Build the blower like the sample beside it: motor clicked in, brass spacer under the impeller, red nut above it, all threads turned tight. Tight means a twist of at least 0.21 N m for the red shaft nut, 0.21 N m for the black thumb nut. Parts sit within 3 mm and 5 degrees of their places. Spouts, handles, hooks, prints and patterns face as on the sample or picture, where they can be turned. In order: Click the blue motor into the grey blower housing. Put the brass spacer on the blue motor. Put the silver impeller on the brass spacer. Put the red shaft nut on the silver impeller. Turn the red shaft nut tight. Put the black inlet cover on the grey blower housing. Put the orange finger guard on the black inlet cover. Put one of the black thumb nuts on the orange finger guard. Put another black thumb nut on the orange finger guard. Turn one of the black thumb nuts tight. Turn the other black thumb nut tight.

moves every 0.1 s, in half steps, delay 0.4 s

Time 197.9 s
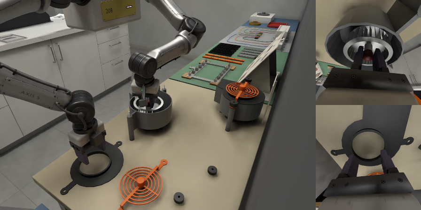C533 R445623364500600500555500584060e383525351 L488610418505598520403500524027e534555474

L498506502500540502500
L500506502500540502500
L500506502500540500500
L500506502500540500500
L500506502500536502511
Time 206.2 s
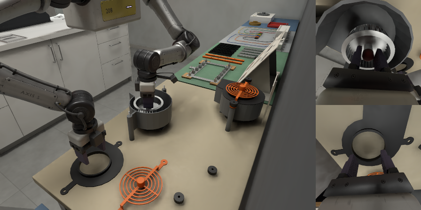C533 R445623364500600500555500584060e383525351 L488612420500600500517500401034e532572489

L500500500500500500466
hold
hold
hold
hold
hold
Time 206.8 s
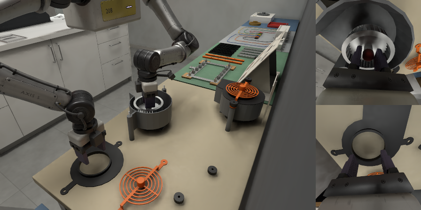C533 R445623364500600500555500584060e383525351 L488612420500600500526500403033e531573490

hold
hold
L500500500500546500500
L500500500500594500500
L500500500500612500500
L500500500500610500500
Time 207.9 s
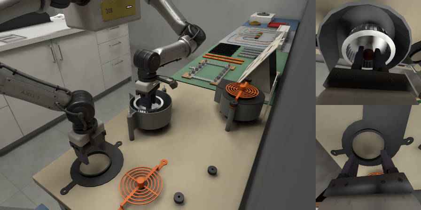C533 R445623364500600500555500584060e383525351 L488612420500600500436500424025e539562485

L500500500500612500500
L500500500500610500500
L500500500500612502500
L500500500500612502500
L500498500500612500500
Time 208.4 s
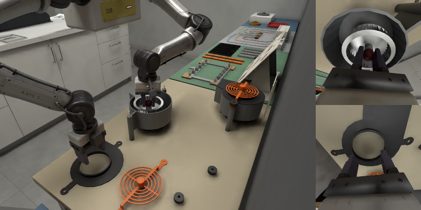C533 R445623364500600500555500584060e383525351 L488612420500600500402500518025e543551479

L500498500500612500500
L500498500500610502500
L500498500500610502500
L500498500500612500500
L500498500500612500500
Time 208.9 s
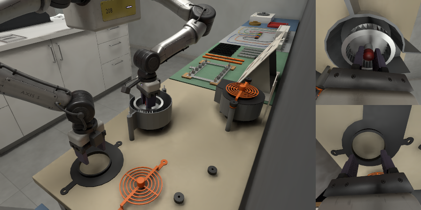C533 R445623364500600500555500584060e383525351 L488612420500600500466500594025e544541474

L500498500500612502500
L500498500500612500500
L500498500500612500500
L500498500500612502500
L500498500498612502500
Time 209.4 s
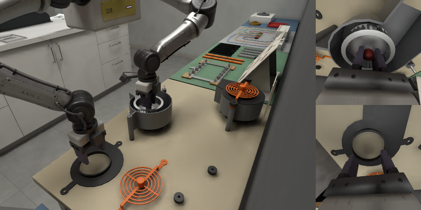C533 R445623364500600500555500584060e383525351 L488612420500600500564500577025e544533470

L500498500500612502500
L500498500500606500500
L500498500500586502500
L500498500500560502510
L500498500500532502508
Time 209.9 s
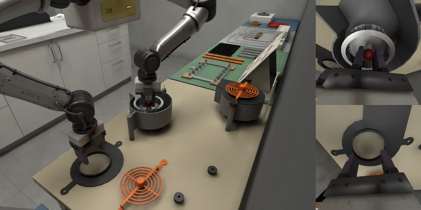C533 R445623364500600500555500584060e383525351 L488612420500600500598500483025e543526467

hold
hold
L500500500
hold
hold
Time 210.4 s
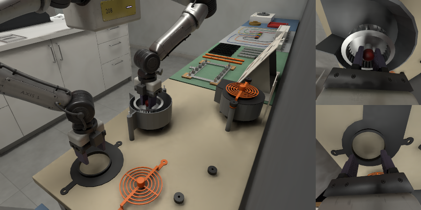C533 R445623364500600500555500584060e383525351 L488612420500600500579500439035e542523466

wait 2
L500500500500454500500
L500500500500408498500
L500500500500390498500
L500500500500390500500
L500500500500390500500
L500500500500390500500
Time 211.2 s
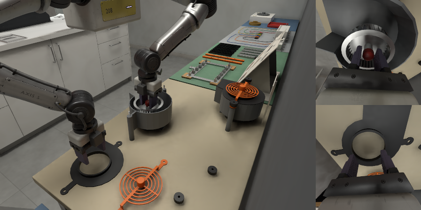C533 R445623364500600500555500584060e383525351 L488612420500600500595500469033e542525467

L500500500500390500500
L500500500500388500500
L500500500500388500500
L500500500500390500500
L500500500500390500500
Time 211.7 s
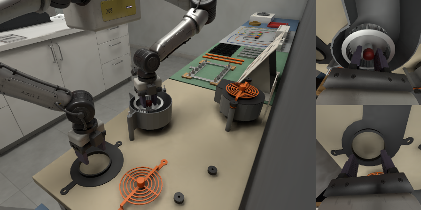C533 R445623364500600500555500584060e383525351 L488612420500600500582500557033e544532470

L500500500500390500500
L500500500500390500500
L500502500500390500500
L500502500500390500500
L500500500500390500500e497528516
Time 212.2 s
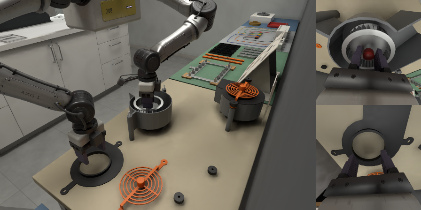C533 R445623364500600500555500584060e383525351 L488611420500600500482500598033e544540474

L500500500500390500500
L500500500500388500500
L500500500500390500500
L500500502500390500500
L500500500500390500500
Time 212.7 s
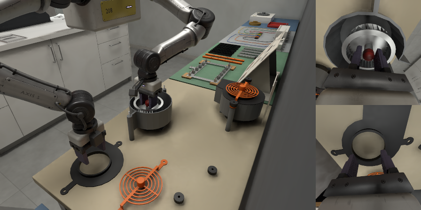C533 R445623364500600500555500584060e383525351 L488612420500600500406500535033e543549478

L498500500500390500500
L500502500502390500500
L500502500502390500500
L500500500500390498500
L500500500500394498500
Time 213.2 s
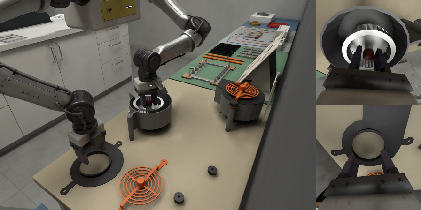C533 R445623364500600500555500584060e383525351 L488611420499600500422499437033e540560484

L500500500500414500500
L500500500500440500500
L500500500500470500500
hold
hold
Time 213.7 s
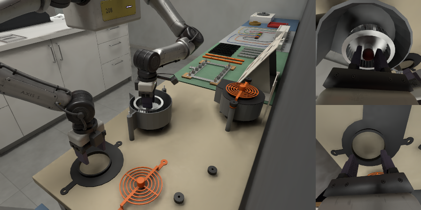C533 R445623364500600500555500584060e383525351 L488612420500600500501500400033e533570488

L500500500500500500466
hold
hold
hold
hold
hold
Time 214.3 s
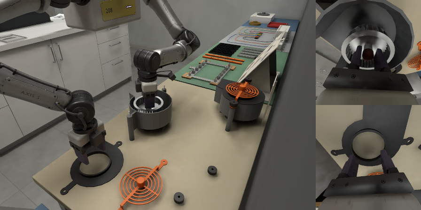C533 R445623364500600500555500584060e383525351 L488612420500600500521500402031e532572489

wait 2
L500500500500546500500
L500500500500592500500
L500500500500610500500
L500500500500612500500
L500500500500610500500
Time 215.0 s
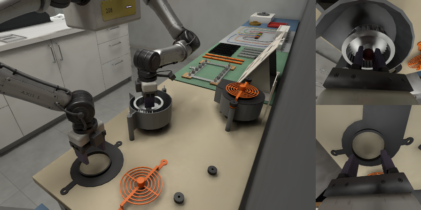C533 R445623364500600500555500584060e383525351 L488612420499600500498500400026e533570488

L500500500498610500500
L500500500498612500500
L500500500500612500500
L500500500500610500500
L500500500500610500500
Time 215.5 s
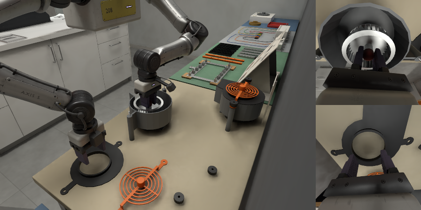C533 R445623364500600500555500584060e383525351 L488612420500600500413500451026e540559483

L500500500500610500500
L500500500500610502500
L500500500500610502500
L500500500500612500500
L500500500500612500500
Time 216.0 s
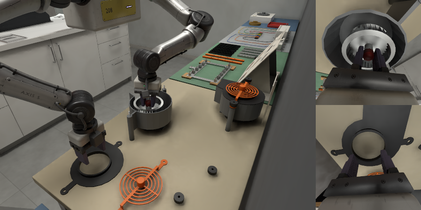C533 R445623364500600500555500584060e383525351 L488612420500600500413500550026e543548478

L500500500500610500500
L500500500500610500500
L500500500500610500500
L500500500500612500500
L500500500500612500500
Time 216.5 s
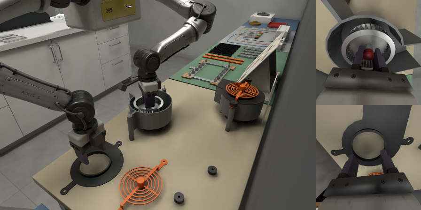C533 R445623364500600500555500584060e383525351 L488612420500600500489500599026e544538473

L500500500500610500500
L500500498500610502500
L500500498500610502500
L500498498498612502500
L500498498498612502500
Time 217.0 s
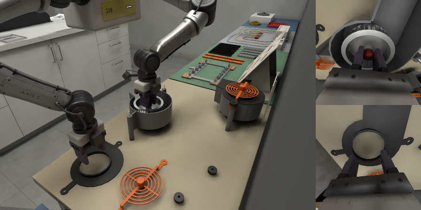C533 R445623364500600500555500584060e383525351 L488612420500600500586500552026e544530469

L500498498498606500500
L500498498500586500500
L500498498500560500510
L500498500500530500508
L500498500500510500500
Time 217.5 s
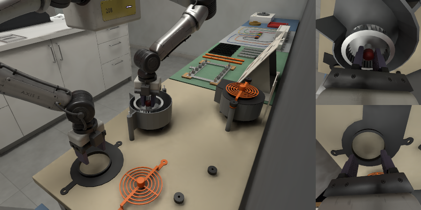C533 R445623364500600500555500584060e383525351 L488612420500600500590500455026e542524466

hold
hold
hold
hold
hold
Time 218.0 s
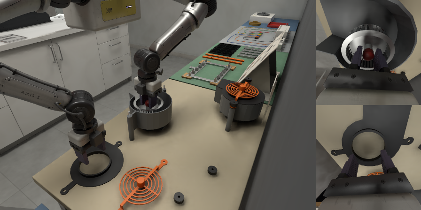C533 R445623364500600500555500584060e383525351 L488612420500600500579500438034e542523465

L500500500500454500500
L500500500500408500500
L500502500500390500500
L500500500500390500500
L500500500500390500500
L500500500500388500500
L500500500500388500500
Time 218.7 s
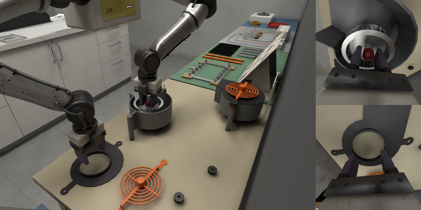C533 R445623364500600500555500584060e383525351 L488612420500600500597500477034e543526467

L500500500500390500500
L500500500500390500500
L500500500500388500500
L500502500500390500500
L500500500500390500500
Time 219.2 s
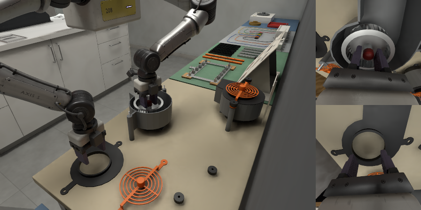C533 R445623364500600500555500584060e383525351 L488612420500600500561500579034e544533470

L500500500500390500500
L500500500500390500500
L500500500500388500500
L500500500500388500500
L498502500500390500500
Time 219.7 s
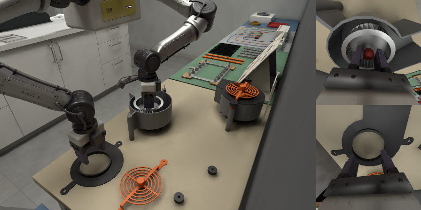C533 R445623364500600500555500584060e383525351 L488612420500600500463500593034e544541475

L500502500500390500500
L500500500500390500500e493532515
L500500500500390500500
L500500500502390500500
L500500500502390500500
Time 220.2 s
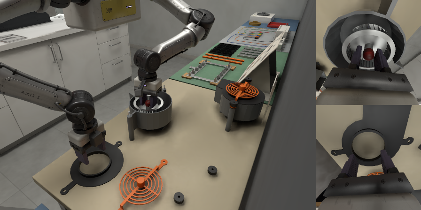C533 R445623364500600500555500584060e383525351 L488612420499600500403499525034e543551480

L500500500500390498500
L500500500500390498500
L500500500500388500500
L500502500500392500500
L500500500500414500500
